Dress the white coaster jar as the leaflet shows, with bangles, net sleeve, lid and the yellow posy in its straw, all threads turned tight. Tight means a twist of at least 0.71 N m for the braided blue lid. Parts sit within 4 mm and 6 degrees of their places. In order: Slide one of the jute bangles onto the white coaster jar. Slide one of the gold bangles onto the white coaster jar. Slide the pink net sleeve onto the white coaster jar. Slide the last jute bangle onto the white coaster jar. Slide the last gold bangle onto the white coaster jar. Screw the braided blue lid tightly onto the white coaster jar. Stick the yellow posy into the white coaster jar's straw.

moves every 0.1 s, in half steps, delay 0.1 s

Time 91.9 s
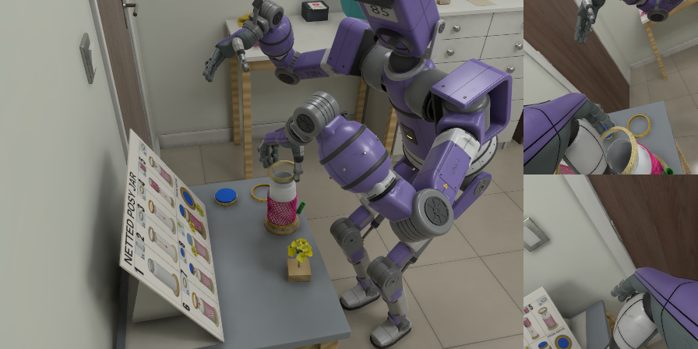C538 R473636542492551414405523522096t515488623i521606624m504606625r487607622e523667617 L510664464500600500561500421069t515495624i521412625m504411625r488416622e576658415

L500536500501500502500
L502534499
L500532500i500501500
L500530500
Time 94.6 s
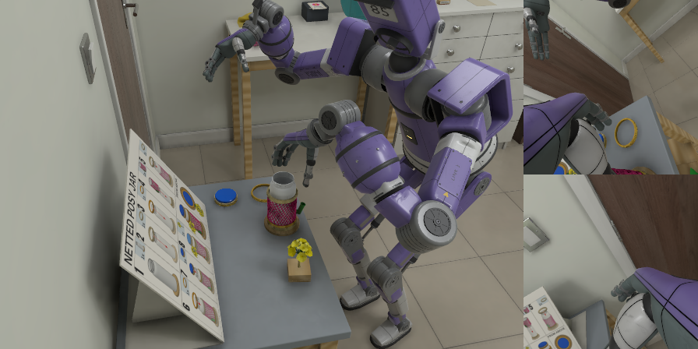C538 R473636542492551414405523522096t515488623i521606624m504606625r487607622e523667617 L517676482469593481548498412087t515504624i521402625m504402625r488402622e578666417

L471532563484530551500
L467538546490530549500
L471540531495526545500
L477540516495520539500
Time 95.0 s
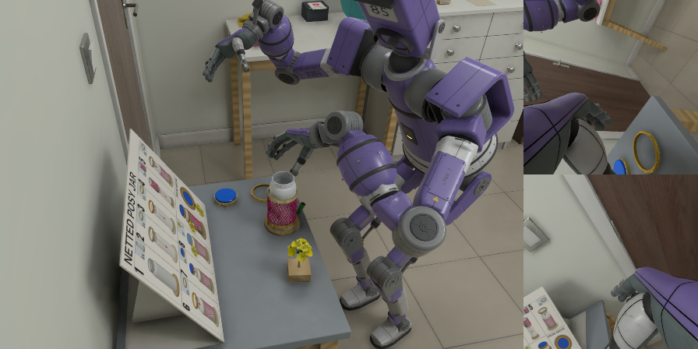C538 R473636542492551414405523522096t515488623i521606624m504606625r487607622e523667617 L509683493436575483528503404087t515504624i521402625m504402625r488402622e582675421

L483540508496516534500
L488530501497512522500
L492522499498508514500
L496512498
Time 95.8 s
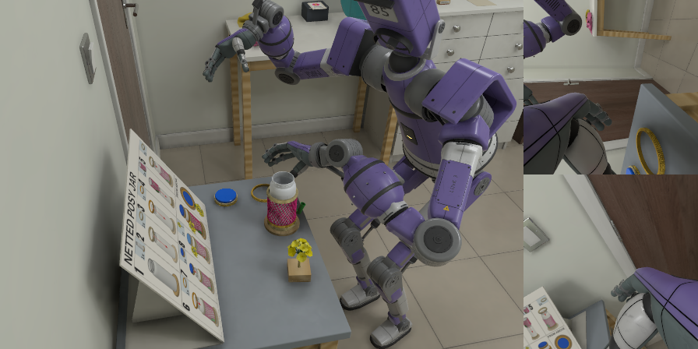C538 R473636542492551414405523522096t515488623i521606624m504606625r487607622e523667617 L506689494421560489518506402087t515504624i521402625m504402625r488402622e591681421

L493510498i500501500m500501500r500502500
L485522497t500495501i500503501m500502501
L476536496499500498500t500498500i500502500m500502500
L475540497t500496500i500502500
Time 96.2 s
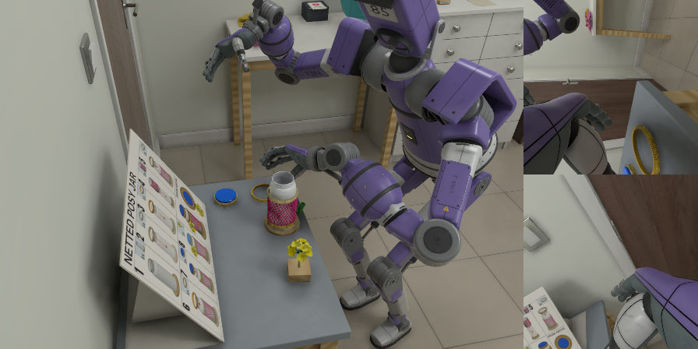C538 R473636542492551414405523522096t515488623i521606624m504606625r487607622e523667617 L503694494421561489518505402082t515501625i521404626m504404625r488403622e591682422

L480538498t500496500i500502500m500501500
L489534499t500501500i500499500m500499500
L496530498
L499526498
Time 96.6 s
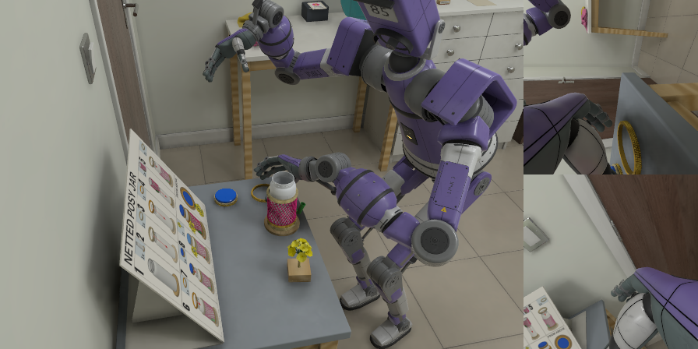C538 R473636542492551414405523522096t515488623i521606624m504606625r487607622e523667617 L500701493421561489518505402082t515501625i521405626m504404625r488404622e591684423

L500516500
L500506500
hold
Lt500498500i500502500m500503500r500502500
Lt500496500i500504500m500505500r500504500
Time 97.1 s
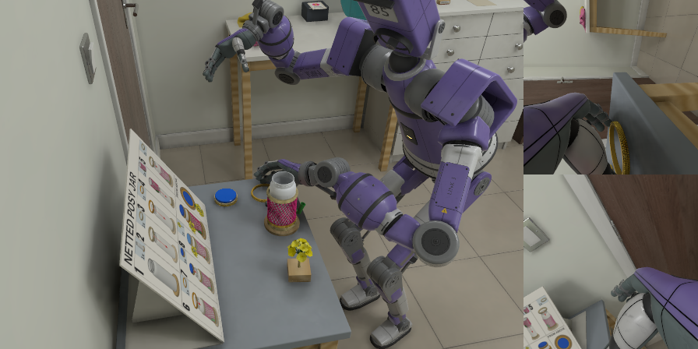C538 R473636542492551414405523522096t515488623i521606624m504606625r487607622e523667617 L500703493421561489518505402082t515502625i521405626m504404625r488404622e592685423

Li500504500m500505500r500504500
Lt500497500i500504500m500505500r500504500
Lt500497500i500504500r500504500
Li500501500m500501500
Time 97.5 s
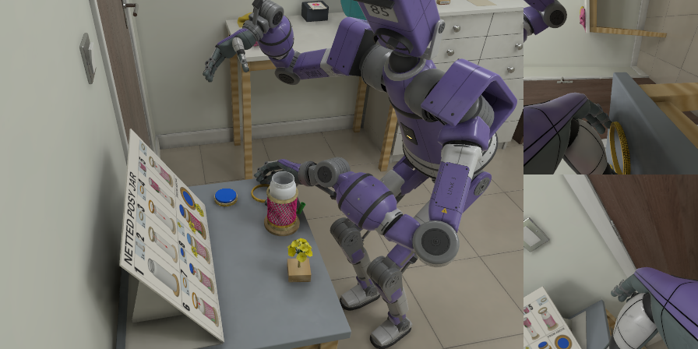C538 R473636542492551414405523522096t515488623i521606624m504606625r487607622e523667617 L500703493421561489518505402073t515498625i521410625m504410625r488409622e592685423

Lt500495500i500502500m500501500r499505500
hold
Lt500495500i500504500m500502500r500504500
Li500505500r500503500
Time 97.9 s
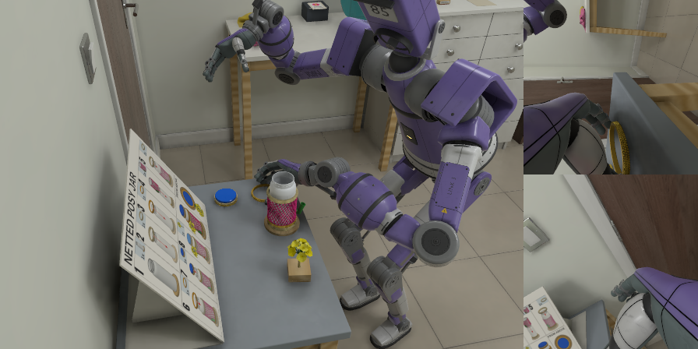C538 R473636542492551414405523522096t515488623i521606624m504606625r487607622e523667617 L500703493421561489518505402070t515496625i521410625m504412625r487415622e592685423

Lm500502500
L500498500t501495500i500505500r500502500
L500484500
L500464497500502500500
L503440495500504500500t500497500i500504500
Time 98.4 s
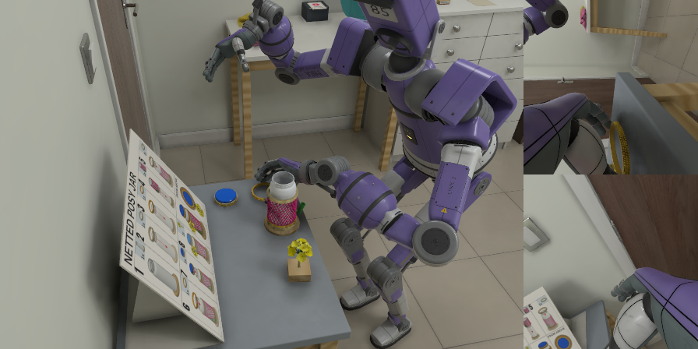C538 R473636542492551414405523522096t515488623i521606624m504606625r487607622e523667617 L500700493421561489518505402069t515496624i521410625m504413625r487417622e591683422

L507418492500506500500t500498500i500503500
L509400485500508500500
L511386479500508500500t500498500
L514388469500508500500i500502500m500499500
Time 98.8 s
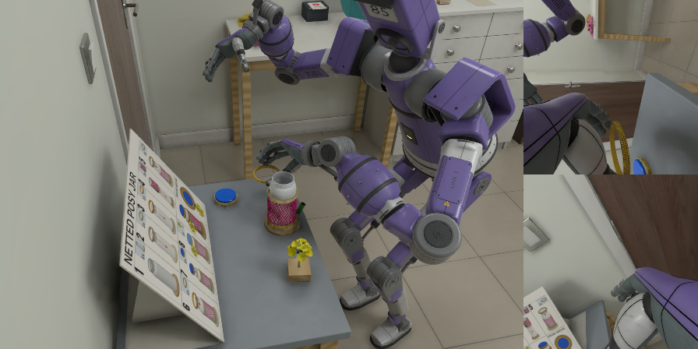C538 R473636542492551414405523522096t515488623i521606624m504606625r487607622e523667617 L502679490421560493512505401070t515496624i521410625m504413625r487417622e587672416

L518394458500510500500
L523412436500510500500
L527436418500510500500t501498500
L525472412500508500500
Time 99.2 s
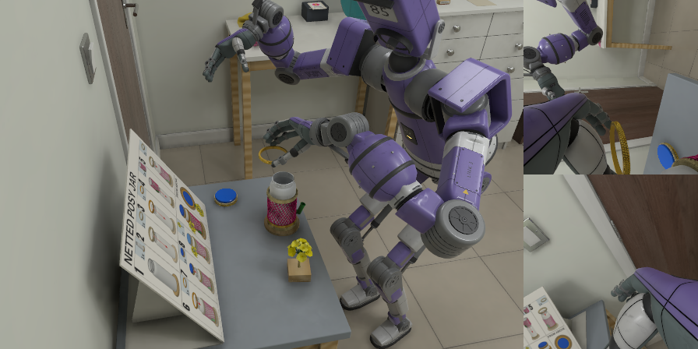C538 R473636542492551414405523522096t515488623i521606624m504606625r487607622e523667617 L507661478420560499505505400070t515497624i521410625m504412625r487417622e594657407

L522498414502508499500
L518512435502506499500
L513512454
L505508478500502500500
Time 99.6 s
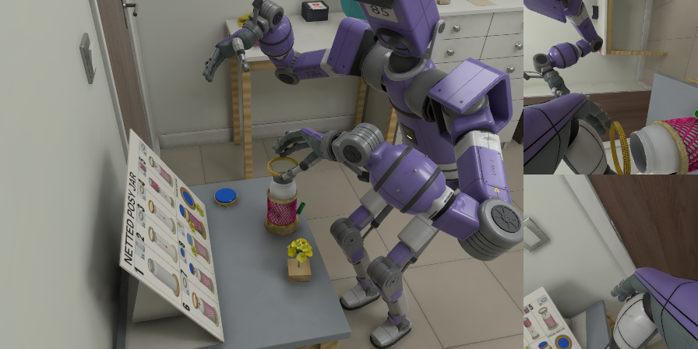C538 R473636542492551414405523522096t515488623i521606624m504606625r487607622e523667617 L511661464420560503501505400071t516497624i521410625m504412625r487417622e607655403

hold
hold
hold
L498516501
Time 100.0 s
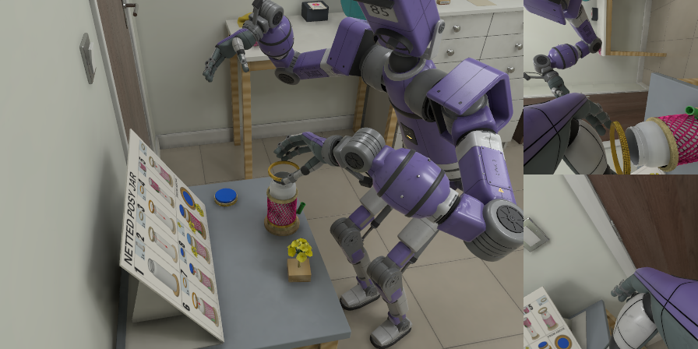C538 R473636542492551414405523522096t515488623i521606624m504606625r487607622e523667617 L511661463420560503500505400071t516497624i521410625m504412625r487417622e608655403

L498530501500498500500t500499500
L498538501
L500540500
L500536500
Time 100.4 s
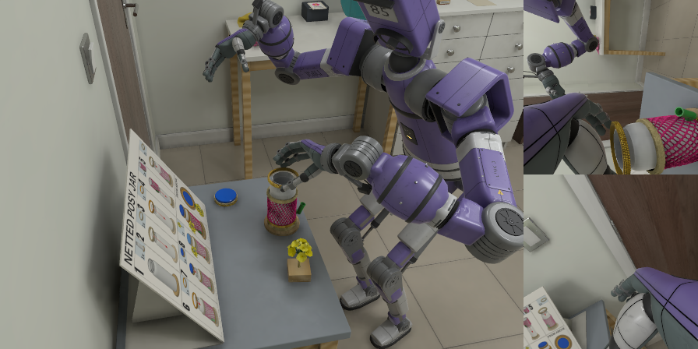C538 R473636542492551414405523522096t515488623i521606624m504606625r487607622e523667617 L511669463420560502501505400071t516497624i521410625m504412625r487417622e609658404

L500534500
L500530500e507504502
L500526500i500501500
L500514500t500499500
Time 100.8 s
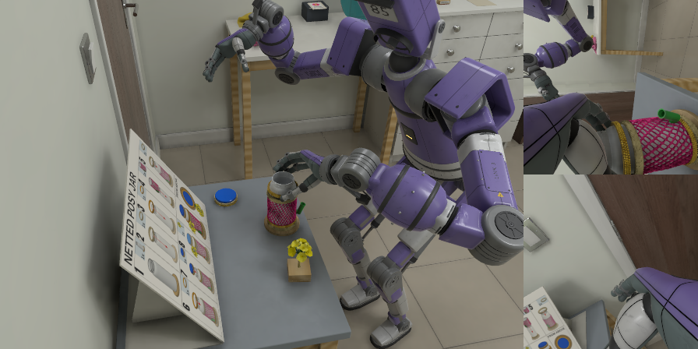C538 R473636542492551414405523522096t515488623i521606624m504606625r487607622e523667617 L510675463420560502501505400071t516497624i521410625m504412625r487417622e611660405

L501506502t500501500i500499500r500499500
Lt500502500i500499500m500498500r500498500
Lt500503500i500498500m500497500r500497500
Lt500503500i500497500m500496500r500497500
Lt500506500i500493500m500492500r500488500
